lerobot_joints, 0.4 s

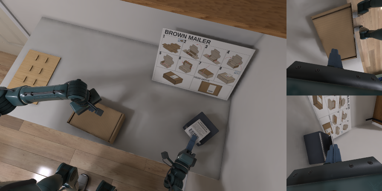R joints 58 74 -107 95 -57 -53 59, 527 -457 917, 99 -12 -9, 8 -4 100, 0. L joints 69 12 -71 85 68 -102 -53, 468 7 959, 0 0 -100, -86 50 0, 0. Torso joints 441. Base. Camera 321 -298 1792, 33 13 -93, 38 -92 0
{"right_j1.pos": 58.0, "right_j2.pos": 73.5, "right_j3.pos": -107.1, "right_j4.pos": 95.3, "right_j5.pos": -57.5, "right_j6.pos": -52.6, "right_j7.pos": 58.9, "right_grip.pos": 0, "left_j1.pos": 69.0, "left_j2.pos": 11.7, "left_j3.pos": -70.8, "left_j4.pos": 85.1, "left_j5.pos": 67.9, "left_j6.pos": -102.0, "left_j7.pos": -52.7, "left_grip.pos": 0, "t1.pos": 441.3, "forward.pos": 0.0, "left.pos": 0.0, "turn_left.pos": 0.0}

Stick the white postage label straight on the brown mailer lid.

{"right_j1.pos": 57.5, "right_j2.pos": 77.8, "right_j3.pos": -105.6, "right_j4.pos": 110.7, "right_j5.pos": -55.7, "right_j6.pos": -54.6, "right_j7.pos": 48.6, "right_grip.pos": 0, "left_j1.pos": 69.0, "left_j2.pos": 11.6, "left_j3.pos": -70.8, "left_j4.pos": 85.1, "left_j5.pos": 67.9, "left_j6.pos": -102.1, "left_j7.pos": -52.7, "left_grip.pos": 0, "t1.pos": 441.3, "forward.pos": 0.0, "left.pos": 0.0, "turn_left.pos": 0.0}
